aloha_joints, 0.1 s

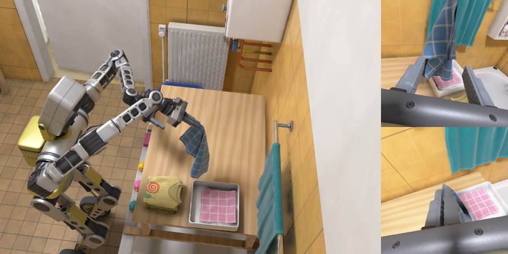R joints 134 -19 -119 43 -85 66 67, 610 107 1251, 87 -5 -50, -6 -100 -1, 2. L joints 117 74 -101 139 -145 44 73, 469 168 1155, 90 -39 -17, -40 -92 0, 60. Torso joints 370. Base. Camera 720 -892 2484, -8 62 -78, 98 18 4
[2.036, 1.286, -1.762, 2.426, -2.538, 0.765, 1.282, 0.54, 2.340, -0.336, -2.076, 0.751, -1.476, 1.144, 1.172, 0.02, 0.370, 0.000, 0.000, 0.000]

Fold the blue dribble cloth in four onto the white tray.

[2.036, 1.286, -1.762, 2.427, -2.538, 0.765, 1.282, 0.54, 2.340, -0.337, -2.076, 0.751, -1.477, 1.145, 1.172, 0.00, 0.370, 0.000, 0.000, 0.000]
